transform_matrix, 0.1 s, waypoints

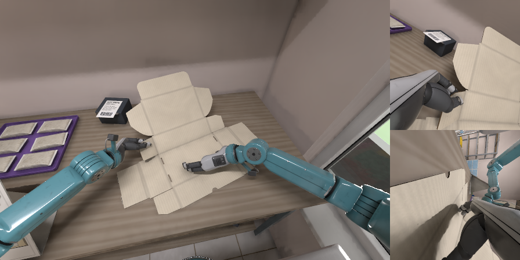R 478 -109 10, 68 22 -70, -28 96 3, 96, tips 16 -26 116, 21 118 117, 4 119 118. L 558 90 52, 23 -86 -46, -83 -42 37, 0, tips 19 -44 123, 20 -58 125, 4 -52 122. Base. Head -11 48. Camera 146 -14 556, 66 -13 -74, -20 -98 0
right matrix: -0.677 -0.283 0.680 0.478 -0.178 0.959 0.222 -0.109 -0.714 0.030 -0.699 0.010; gripper: 0.096; thumb: 0.016 -0.026 0.116; index: 0.021 0.118 0.117; middle: 0.004 0.119 0.118
left matrix: 0.505 -0.832 0.230 0.558 -0.294 -0.416 -0.860 0.090 0.812 0.366 -0.455 0.052; gripper: 0.000; thumb: 0.019 -0.044 0.123; index: 0.020 -0.058 0.125; middle: 0.004 -0.052 0.122
base: 0.000 0.000 0.000
head: -0.199 0.834

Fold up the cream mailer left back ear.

right matrix: -0.693 -0.270 0.669 0.476 -0.155 0.961 0.227 -0.108 -0.704 0.054 -0.708 0.002; thumb: 0.028 -0.019 0.118; index: 0.022 0.117 0.117
left matrix: 0.322 -0.943 0.087 0.554 -0.429 -0.227 -0.874 0.084 0.844 0.244 -0.477 0.053; thumb: 0.016 -0.075 0.105; index: 0.020 -0.031 0.112; middle: 0.005 -0.049 0.120
head: -0.198 0.834
